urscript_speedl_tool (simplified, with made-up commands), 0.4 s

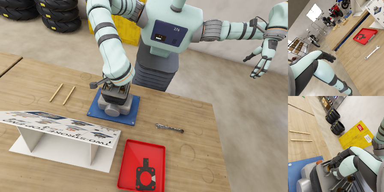R -66 439 367, 0 100 3, -37 -2 93, 7, tips 9 29 104, 20 46 105, 6 51 107. L 507 268 413, 0 100 0, 14 0 99, 81, tips 13 10 103, 18 -89 104, 3 -90 105. Base. Camera 665, 17 79 59, 98 -20 0

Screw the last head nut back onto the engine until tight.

right: speedl(in_tool([0.001, -0.001, 0.002, -0.13, -0.11, 1.95]), a=5)
right: rq_move(255)
right: set_thumb([-0.005, 0.001, 0.000])
right: set_index([-0.001, -0.001, 0.000])
right: set_middle([0.000, 0.002, -0.001])
left: speedl(in_tool([0.002, -0.001, 0.000, 0.00, 0.00, 0.00]), a=5)
left: rq_move(0)
left: set_thumb([0.000, 0.000, 0.000])
left: set_index([0.000, 0.000, 0.000])
left: set_middle([0.000, 0.000, 0.000])
set_base([0.000, 0.000, 0.000])
